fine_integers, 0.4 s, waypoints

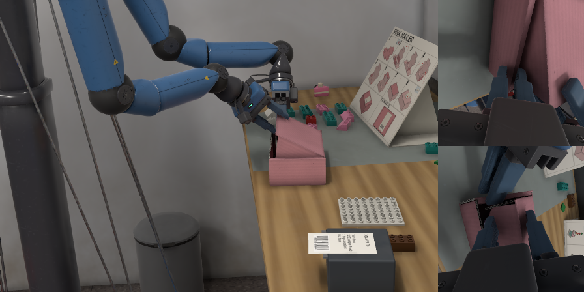R 499 121 114, 72 28 -63, 68 -9 73, 41. L 515 171 76, -7 -58 -81, -11 -80 58, 13. Base. Camera 343 -1492 611, 0 95 -33, 100 -2 -6
49909,12080,11369,17774,18368,11047,4107,51457,17109,7582,25117,-1672,-399,1317,0,0,0

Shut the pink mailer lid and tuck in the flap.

47891,12398,8951,18570,18805,10552,4807,50976,16989,6654,25254,-1709,-549,1180,0,-8,-5
